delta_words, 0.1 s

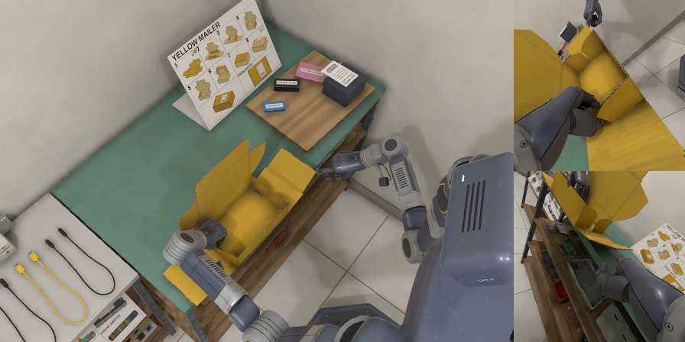R 256 1262 753, -24 97 1, -97 -24 5, 0, tips 36 83 86, 27 147 93, 5 40 64, -10 37 59, -21 38 55. L -127 1242 515, -6 100 7, -60 2 -80, 0, tips 15 -46 122, 21 -59 124, 4 -59 124, -12 -59 121, -28 -60 109. Base. Camera 2039, 0 85 53, 100 0 0

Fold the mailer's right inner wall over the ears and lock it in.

R left 1 up 1 away 1 tipaway 0t500501500i501496505m500499501r500500500l500500501 L right 1 down 10 near 1 tipnear 1t501491497i500503500m500501500r499501499l501499500
